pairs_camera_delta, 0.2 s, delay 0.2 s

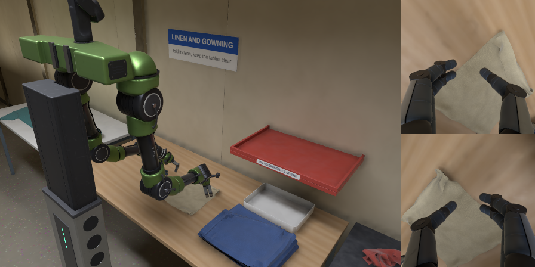R 45 325 1701, 20 76 62, 13 61 -79, 41, tips 0 -30 146, 12 29 147, -12 29 146. L -185 237 1880, 19 76 63, 98 -19 -7, 42, tips 0 30 145, 12 -29 147, -12 -29 147. Base. Camera 1107, 1 -90 -43

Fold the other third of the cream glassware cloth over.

R: position x=+4 y=+2 z=+30 rotation rx=-3.6 ry=+6.0 rz=+9.9 grip=+1 thumb thumb_x=+0 thumb_y=+0 thumb_z=+0 index index_x=+0 index_y=+0 index_z=+0 middle middle_x=+0 middle_y=+0 middle_z=+0 | L: position x=+26 y=+10 z=+14 rotation rx=-6.7 ry=-9.9 rz=-2.0 grip=+1 thumb thumb_x=+0 thumb_y=+0 thumb_z=+0 index index_x=+0 index_y=+0 index_z=+0 middle middle_x=+0 middle_y=+0 middle_z=+0 | base forward=+0 left=+0 turn_left=+0.0
